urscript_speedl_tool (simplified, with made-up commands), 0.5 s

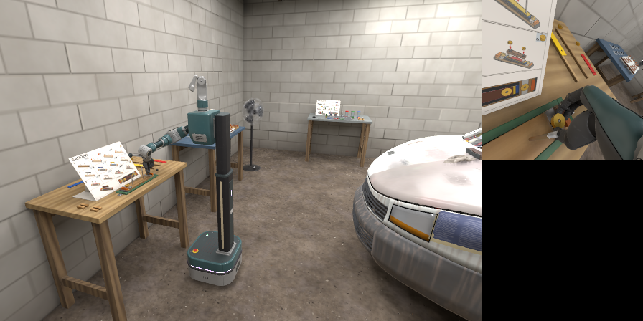R -696 720 1789, 1 100 -1, -26 1 97, 19, tips 13 30 124, 24 65 125, 5 63 125, -10 42 56, -22 42 51. Base. Camera 768, 0 33 94, 100 0 0

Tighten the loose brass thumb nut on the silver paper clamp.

speedl(in_tool([0.001, 0.001, 0.001, 0.01, 0.00, -1.20]), a=5)
rq_move(187)
set_thumb([-0.003, -0.013, 0.001])
set_index([0.000, 0.008, 0.001])
set_middle([0.000, 0.011, 0.001])
set_ring([0.000, 0.000, 0.000])
set_little([0.000, 0.000, 0.000])
set_base([0.000, 0.000, 0.000])
